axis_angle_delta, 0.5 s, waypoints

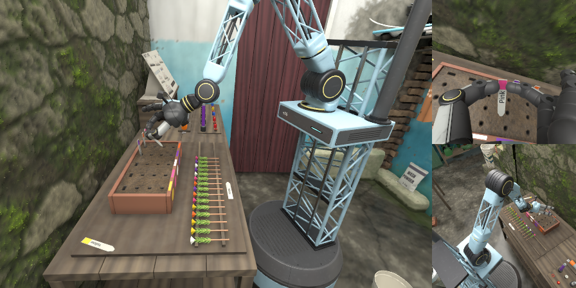R 799 -51 218, 79 -23 -57, -13 -97 21, 11, tips 0 -20 158, 30 115 164, 0 13 160, -30 117 163. Camera 812 753 553, -31 -84 -44, -94 33 4

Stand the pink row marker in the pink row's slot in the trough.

position: 6.3 6.8 -0.8; rotation: 0.14 -0.98 -0.13 29.9; gripper: 0.7; thumb: 0.0 0.1 -0.1; index: 0.0 -0.1 0.0; middle: 0.0 -0.2 -0.1; ring: 0.0 -0.1 0.1
